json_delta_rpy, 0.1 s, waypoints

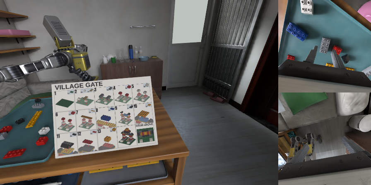R 281 -371 952, 0 0 -100, 0 -100 0, 110. L 144 777 849, 0 0 -100, 28 -96 0, 46. Base. Camera -519 1271 1210, -9 -89 -44, -99 12 -5

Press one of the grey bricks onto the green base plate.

{"right": {"position": {"x": -1.0, "y": -1.0, "z": -0.4}}, "left": {"position": {"x": -1.3, "y": 0.0, "z": -17.1}, "rotation": {"roll": 0.1, "pitch": -0.1, "yaw": 0.1}, "grip": 0.43}, "base": {"forward": -0.2, "left": 0.0, "turn_left": 0.0}}
